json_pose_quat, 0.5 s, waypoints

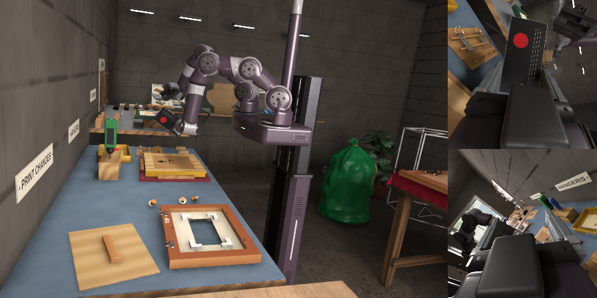R 474 -271 1206, 45 88 11, 73 -30 -62, 93. L 416 -175 1055, 13 -98 -14, -61 -19 77, 79. Base. Camera 604 1358 1310, -27 -94 -22, -96 26 10
{"right": {"position": [0.474, -0.271, 1.206], "rotation": [0.575, -0.652, -0.141, -0.473], "gripper": 0.093}, "left": {"position": [0.416, -0.175, 1.055], "rotation": [0.600, 0.727, -0.206, 0.261], "gripper": 0.079}, "base": [0.000, 0.000, 0.000]}

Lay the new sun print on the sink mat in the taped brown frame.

{"right": {"position": [0.474, -0.271, 1.207]}, "left": {"position": [0.475, -0.175, 1.089], "rotation": [0.699, 0.610, -0.158, 0.338], "gripper": 0.075}}
